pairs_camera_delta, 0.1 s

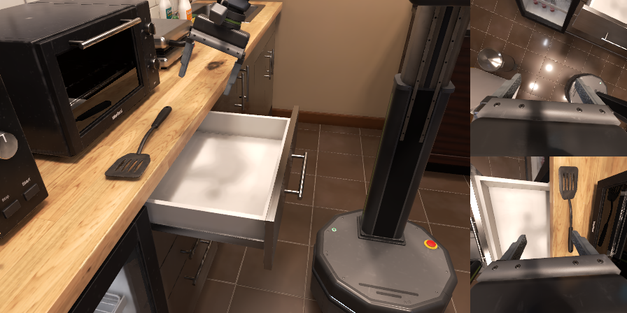R -64 -164 742, -35 83 44, -93 -36 -6, 92. L 384 10 443, -37 79 50, -5 -55 83, 110. Camera 565, -2 -84 -55

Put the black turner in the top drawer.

R: position x=-34 y=+24 z=+16 rotation rx=-1.9 ry=-8.9 rz=+8.3 grip=-40 | L: position x=+1 y=+0 z=+0 rotation rx=+0.0 ry=+0.0 rz=+0.1
